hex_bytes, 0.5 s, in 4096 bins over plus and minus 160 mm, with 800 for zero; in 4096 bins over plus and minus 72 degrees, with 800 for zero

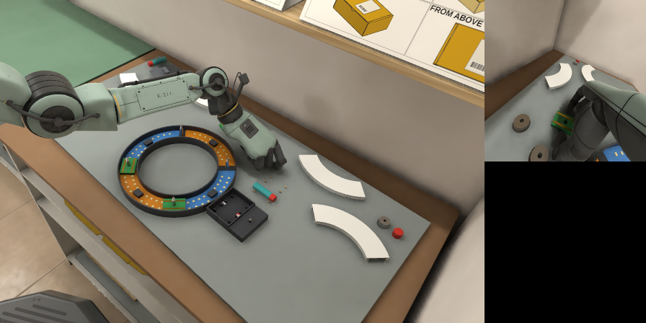R 92 736 719, 17 97 18, 73 0 -68, 32, tips 21 22 132, 21 93 134, 8 53 84, -14 49 74. Base. Camera 1510, 4 72 69, 100 -5 0

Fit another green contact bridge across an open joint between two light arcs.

8307FD7548037F77F1A877D27D18288008008008007FC8288007F782A800800800
